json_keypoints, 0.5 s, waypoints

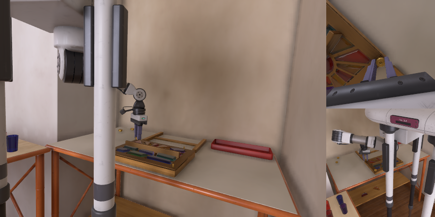R 643 -73 47, 0 0 -100, 75 67 0, 23. Base. Camera -271 -353 297, 98 16 -10, 17 -98 6
{"arm": {"points": [642.7, -72.4, 166.7, 626.6, -87.2, 46.8, 658.9, -58.4, 46.7]}, "base": [0.0, 0.0, 0.000]}

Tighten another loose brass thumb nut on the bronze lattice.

{"arm": {"points": [643.1, -73.3, 166.7, 623.0, -91.8, 46.8, 663.4, -55.6, 46.7]}, "base": [-0.1, 0.0, 0.000]}
